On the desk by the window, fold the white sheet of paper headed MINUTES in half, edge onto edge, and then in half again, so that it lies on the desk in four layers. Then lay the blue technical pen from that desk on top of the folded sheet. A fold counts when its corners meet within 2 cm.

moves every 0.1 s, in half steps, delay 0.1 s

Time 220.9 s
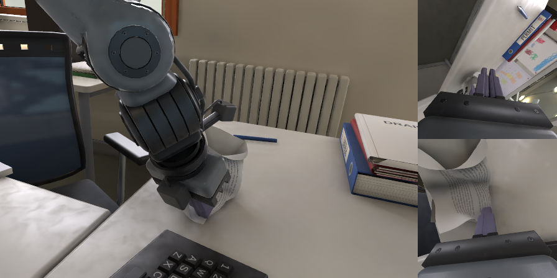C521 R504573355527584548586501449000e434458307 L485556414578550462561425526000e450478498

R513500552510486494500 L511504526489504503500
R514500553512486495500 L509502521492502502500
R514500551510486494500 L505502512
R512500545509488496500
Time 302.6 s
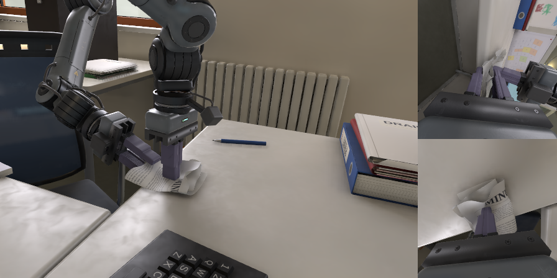C521 R487575381500600500450500413000e440469336 L477574388583537457533407483026e422497471

hold
L499502502500500500497
hold
L500500500502500501497
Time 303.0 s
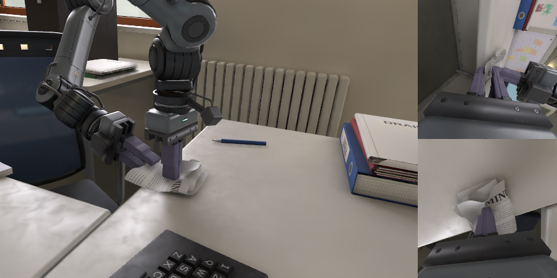C521 R487575381500600500450500413000e440469336 L477574388583536457533407484020e422497471

hold
L500500500500500500497
hold
L499502502500500500497
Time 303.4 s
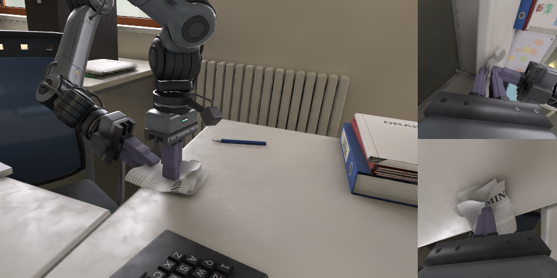C521 R487575381500600500450500413000e440469336 L477574388582537457533407483015e422497471

hold
L499500502500500500497
hold
hold
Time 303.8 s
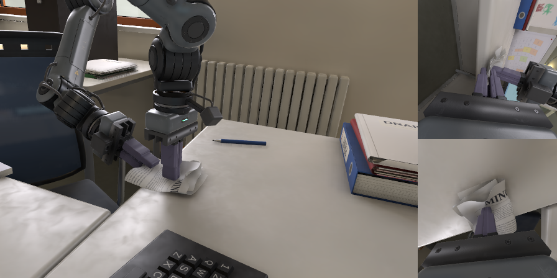C521 R487575381500600500450500413000e440469336 L477574388582537457533407483008e422497471

R498492499 L498502499500498500497
R497478501498500499500
R501464503498500495500
R504456505498500492500 L499502502
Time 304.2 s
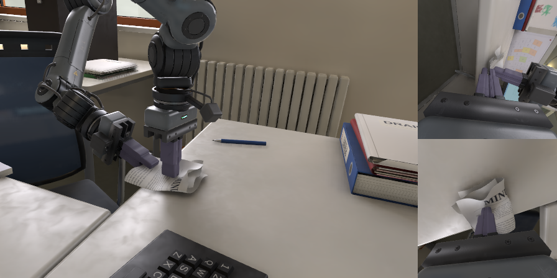C521 R486573381501600500450500413000e440468335 L477574388583536457532407484004e422497470

R512456511497498489500
R520460518495494488500
R527464526494490485500
R533470531494488485500
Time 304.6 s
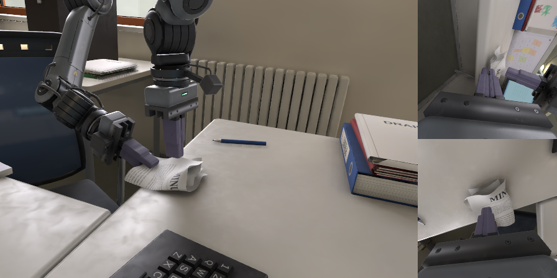C521 R489563383508600497452502412000e441466331 L477574388583536457532407484004e422497471

R530480528493490487500
R523490524495492488500
R513496514
hold
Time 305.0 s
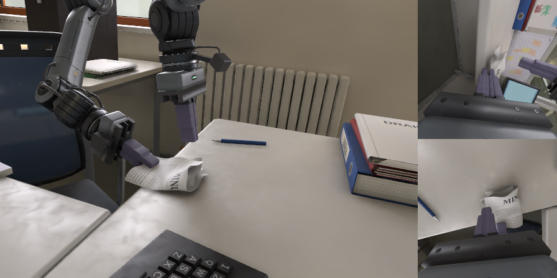C521 R495559389519598494459502409000e444463335 L477574388583536457532407484004e422497471

hold
hold
R502502501496484503500
R503504504492464502500
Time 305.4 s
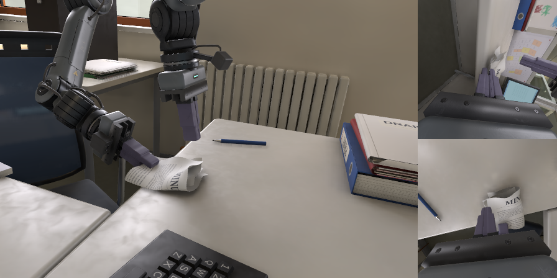C521 R496558390519598494461502408000e444463336 L477574388583536457532407484004e422497471

R503504506489444503500
R504506505487430507500
R508506507485420508500
R509506509485414508500
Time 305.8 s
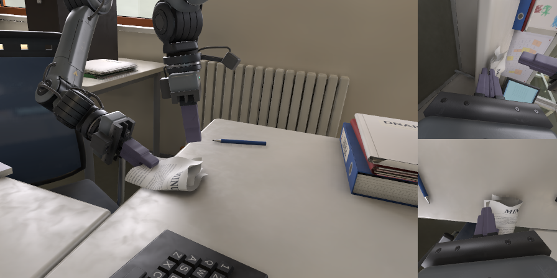C521 R497560391519598494506492400000e447460338 L477574388583536457532407484004e422497471

R507508508485412508500
R506508506485414508500
R507506508487418507500
R507506508488424505500
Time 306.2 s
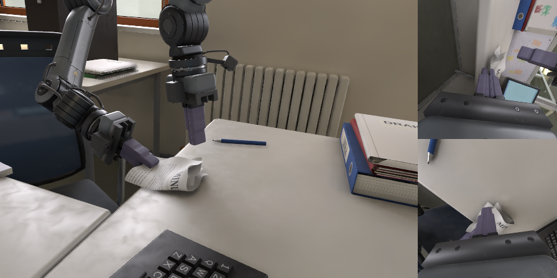C521 R498561393517598494566484426000e451454344 L477574388583536457532407484004e422497471

R504506505491438504500
R503506504494456503500
R502504501496478503500
hold
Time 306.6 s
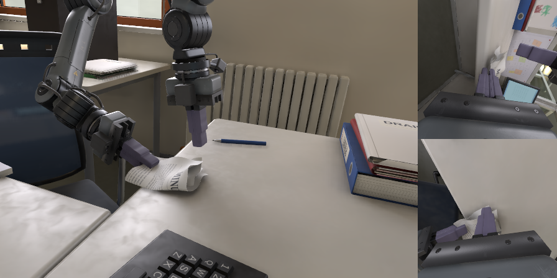C521 R499562394516598495590483460000e453450348 L477574388583536457532407484004e422497471

R500498500
R499498502500500500500
R500500500
hold
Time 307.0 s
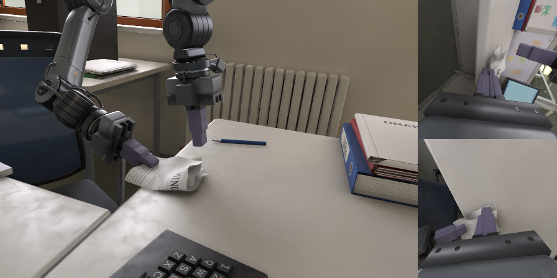C521 R499562394516599495591483461000e453450349 L477574388583536457532407484004e422497471

R500504500500498500500
R500508500499494502500
R500514500499492502500
R501518498499490502500
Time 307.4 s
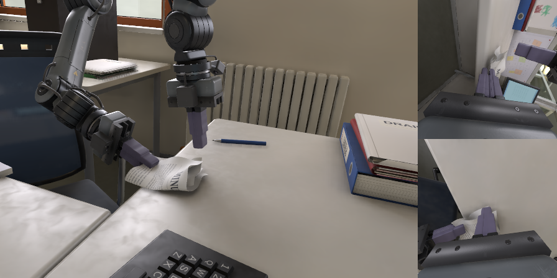C521 R500563394516599495592483464000e453451350 L477574388583536457532407484004e422497471

R500524496499490502500
R499526497499490502500
R499528497499492502500
R501528498
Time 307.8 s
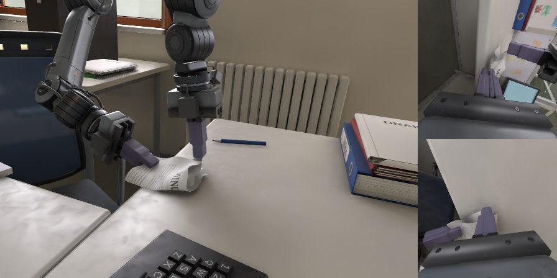C521 R500569393515599495594484471000e452453352 L477574388583536457532407484004e422497471

R501526498500498500500
R499522497
R500518496
R499514497
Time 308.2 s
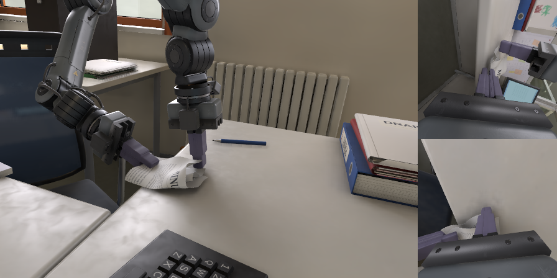C521 R500574392515599495595485473000e450456356 L477574388583536457532407484004e422497471

R500506500
R498504499
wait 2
L497504501502498501500
L496504503502494501500
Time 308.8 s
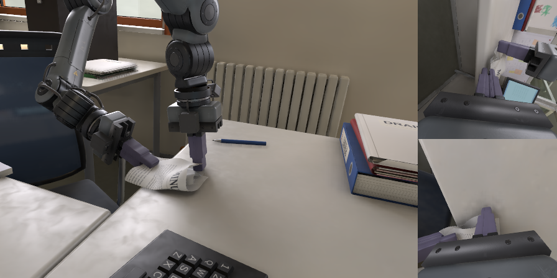C521 R500575392515599495595485473000e449457357 L477574388583536457532407484004e422497471

L494504503502492501500
L492504507501490503500
L490504506501488503500
L490504506502488501500
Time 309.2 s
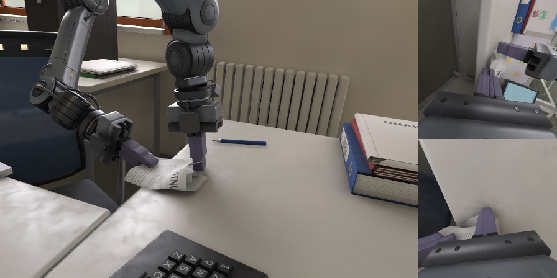C521 R500575392515599495595485473000e449457357 L477574389585536462533407486004e420497468

L490504506502490501500
L490504506501492503500
L491504504501494503500
hold
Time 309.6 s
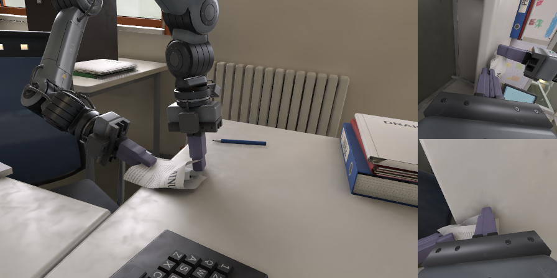C521 R500575392514599495595485473000e449457357 L476574389588536468534407488004e417498465

hold
L496504500502506501500
L499504497501512503500
R500502500e497506496 L502504496501514503500
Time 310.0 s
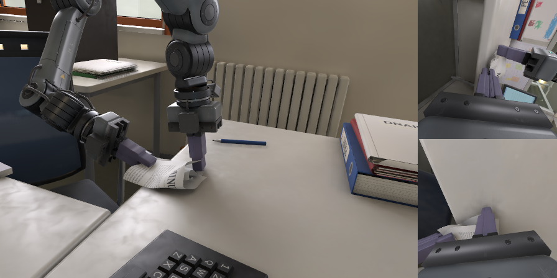C521 R500575392514599495595485473000e449457357 L476574389588535467533406488004e417498465

R500498500e498504495 L504504493502516501500
R501494498e501498494 L504504493502514501500
R504490500e503496495 L502502496501508503500
R505492503499500497500 L498502499501504503500
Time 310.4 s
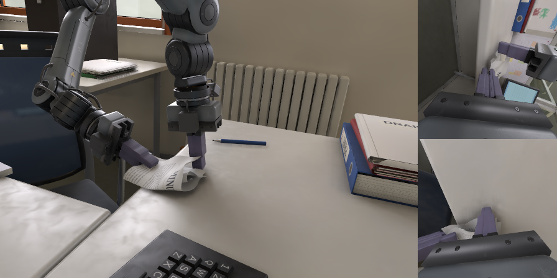C521 R500574392515599495595485473000e449458356 L477574389584535459532407484004e421497469

R507498504
R505506503499500497500
R502510501 L498504499
R498510499
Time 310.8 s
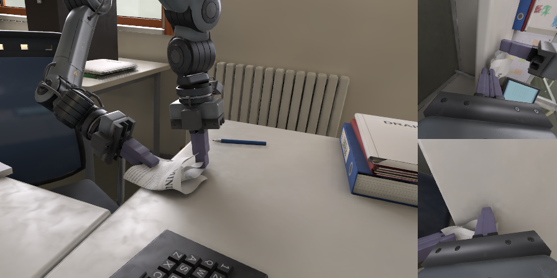C521 R502574393516599495595483473000e449458357 L477574388583536457532407484004e422497471

R499508502
hold
hold
hold
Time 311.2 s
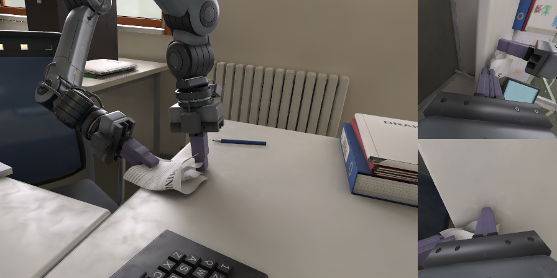C521 R501575393517598495595483473000e448459358 L477574388583536457532407484004e422497471

R500496500
R500490500
R502484501
R500480500
R499476497
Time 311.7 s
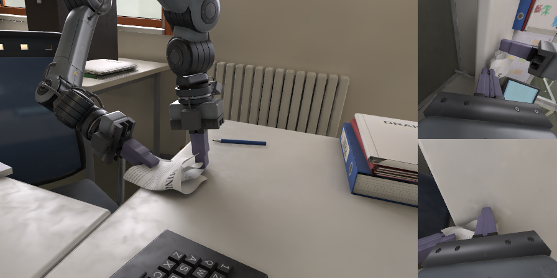C521 R501573393517598495595483473000e449457356 L477574388583536457532407484004e422497471

R500476496
R498482492501500503500
R496488486500500504500
R496502486501500503500
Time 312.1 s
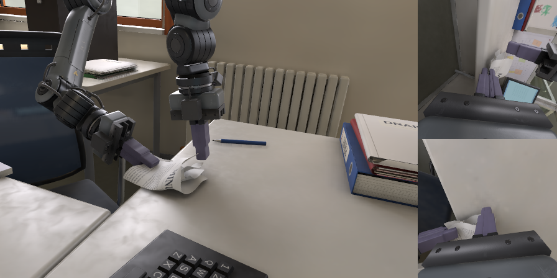C521 R501568392516599495595483473000e451454352 L477574388583536457532407484004e422497471

R497518489
R496526491
R499524497
R500520500
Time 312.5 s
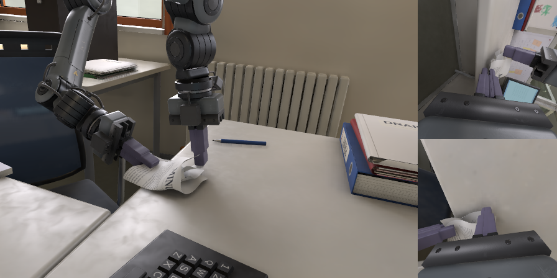C521 R501571389515599495595484472000e450455351 L477574388583536457532407484004e422497471

R499520502
R497516501
R499510502
hold
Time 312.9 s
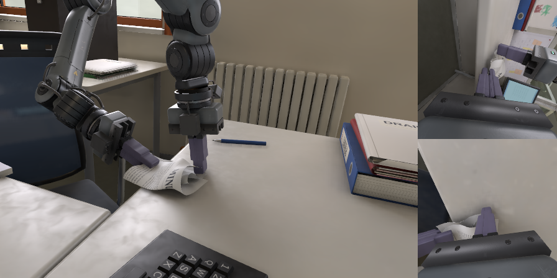C521 R501575389515599495595484472000e449458354 L477574388583536457532407484004e422497471

hold
L496504500
L493504501
L490504501
L487504502
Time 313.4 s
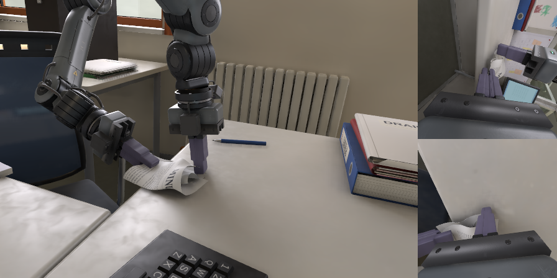C521 R501575389515599495595485473000e449458355 L477574388583536458532407484004e421497470

L485504503
R500506500 L483506502
R500506500 L481506501
hold
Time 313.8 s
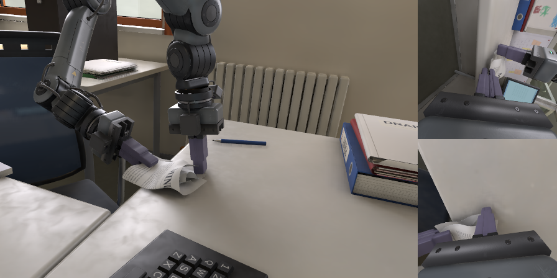C521 R501575389514599495595485472000e449458355 L477574389583535458532406484004e421497471

L482504499
hold
L484506500
hold
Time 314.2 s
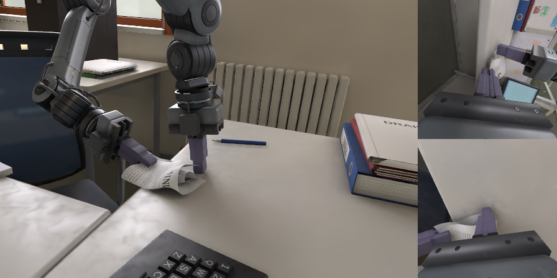C521 R500575390514599495595485472000e449458355 L476574389584535458532406484004e421497471

hold
L490504497
L495504497
R501502498 L499504497
R503496499 L501504498
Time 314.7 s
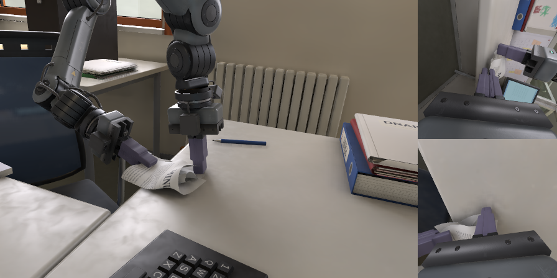C521 R500575390514599495595485472000e449458355 L476574389583536458532407484004e421497471

R502490501 L501504498
R501484503 L501504498
R502484508
R502486513
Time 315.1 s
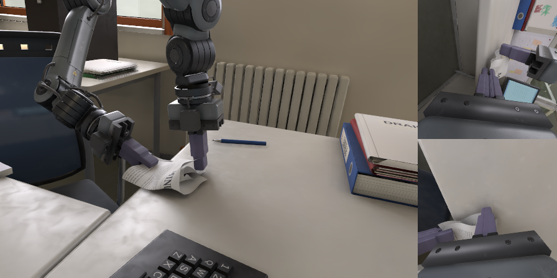C521 R501572390515599495595484472000e450457353 L477574388583536457532407484004e421497471

R499490518
R498494517
R491498513501500503500
R482502508
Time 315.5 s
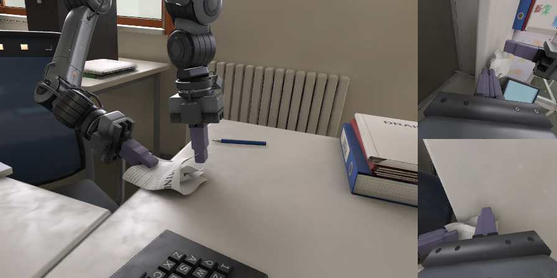C521 R501571393515599495595485473000e450455354 L477574388583536457532407484004e421497471

R480506503
R483508498
R486512492499500502500
R490514490
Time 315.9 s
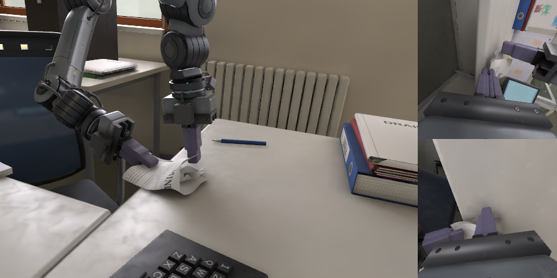C521 R497572394514599495595486472000e450456353 L477574388583536457532407484004e421497471

R494514494
R499514497
R500512500
R500508500
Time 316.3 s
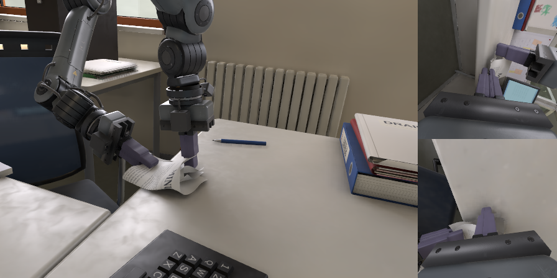C521 R496575392513599495595486473000e449458353 L477574388583536457532407484004e421497471

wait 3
L496504503
L495504502
L490504501
L487504502
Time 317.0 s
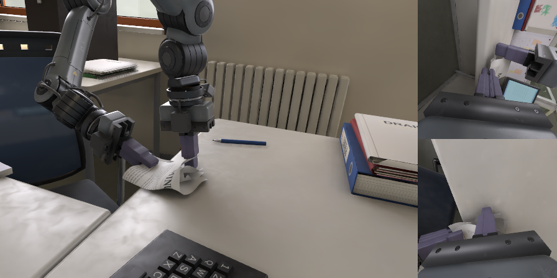C521 R496575392513599495595486473000e449458354 L477574388583536457532407484004e421497471

L485504503
R500506500 L483504502
L483506502
L484506500
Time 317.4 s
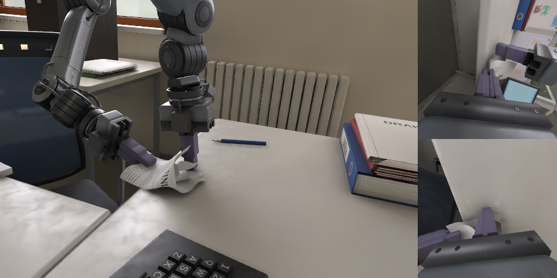C521 R496575392512599495595487473000e449458354 L476574389583536458532407484004e421497471

L486504501
L488504501
hold
hold
L491504500
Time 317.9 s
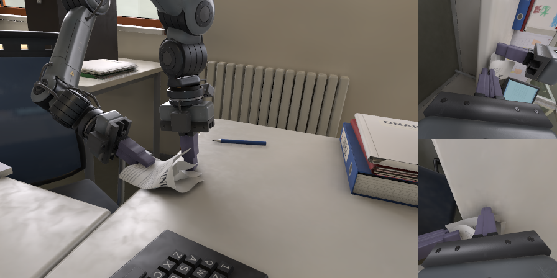C521 R496575392512599495595487473000e449458354 L475574389583535458532406484004e420497471

R500504500 L494504499
R502496501 L496504498
R503484504
R504470509502508496500
R506462515504518497500
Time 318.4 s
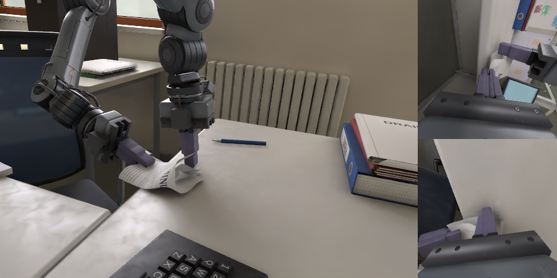C521 R496573393513599495595486472000e449457353 L475574389583536457532407484004e420497471

R504460514505532496500 L498504499
R501460510506546494500
R501460503508558493500
R500462500508566493500
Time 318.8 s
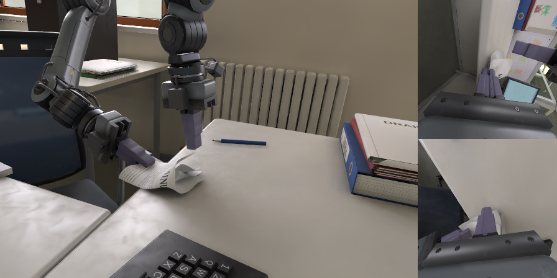C521 R497564396516599495582484446000e451454349 L475574389583536457532407484004e420497471

R499470497510574494500
R496478498513578493500
R496484495514580491500
R496490491514578491500
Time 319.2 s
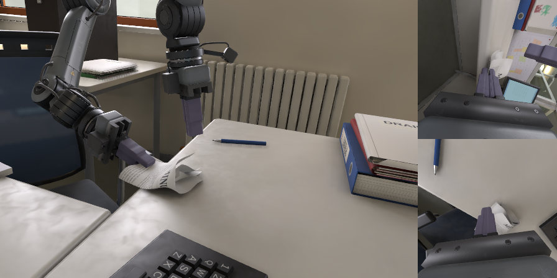C521 R496557395518598494539487409000e450456343 L475574389583536457532407484004e420497471

R494494490515576494500
R495496488515572494500
R496498491512560495500
R496500491506544497500
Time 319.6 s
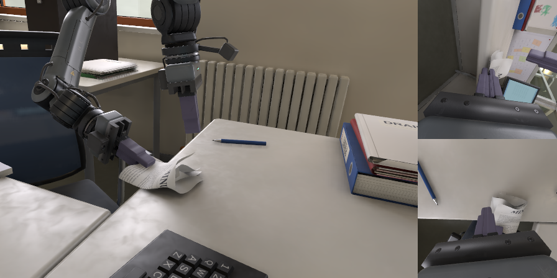C521 R495556393520598494484497401000e446461338 L475574389583536457532407484004e420497471

R498500495504524497500
hold
hold
hold
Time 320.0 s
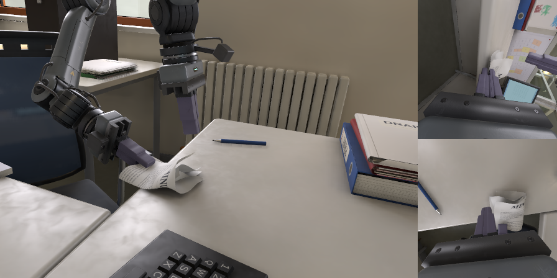C521 R495556392520598493469500405000e444463337 L475574389583536457532407484004e420497471

R504500493501502503500
R510498482503504504500
R515496472502504505500
R515498465503506506500
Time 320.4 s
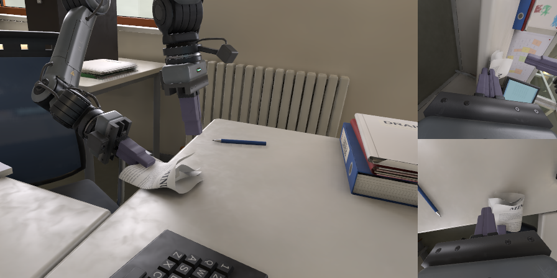C521 R497555389518598494467500406000e444463336 L475574389583536457532407484004e420497471

R512500461505508507500
R508502456503508506500
R504508454503508506500
R501516455502508508500
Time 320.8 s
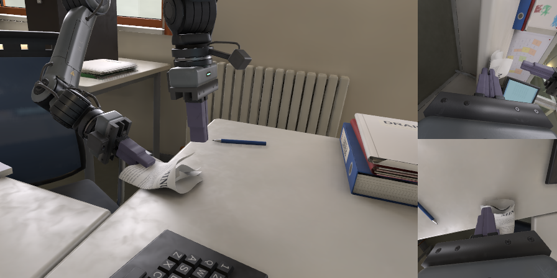C521 R499556380513599496462501408000e444461332 L475574389583536457532407484004e420497471

R497524455502508508500
R495528463503508506500
R495534472503506506500
R493538483503504506500
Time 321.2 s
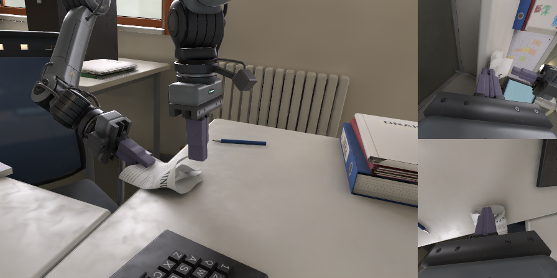C521 R499561371507600498456501410000e443462329 L475574389583536457532407484004e420497471

R493544492502502505500
R493548496
R496544500
R497534501
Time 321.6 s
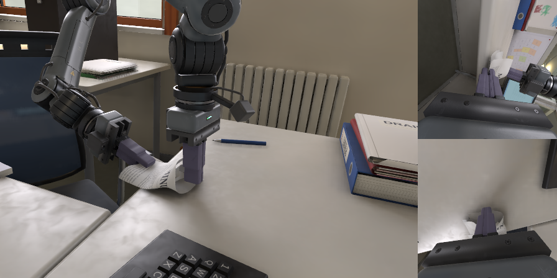C521 R497571370503600499455500411000e442465333 L475574389583536457532407484004e420497471

R499524502500500500500
R498516499
R498510499
hold
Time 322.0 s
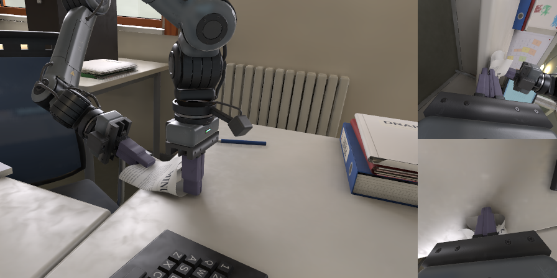C521 R497575370503600499455500411000e441467337 L475574389583536457532407484004e420497471

hold
L496504500
L494502499
L491504500
L487504500e504500500
L485504499
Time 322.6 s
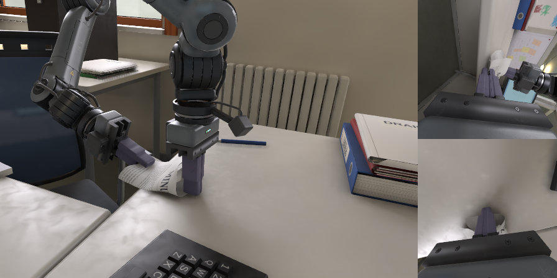C521 R497575370503600499455500411000e442467337 L475574389583536457532407484004e420497471

L484504500
hold
L484504500
hold
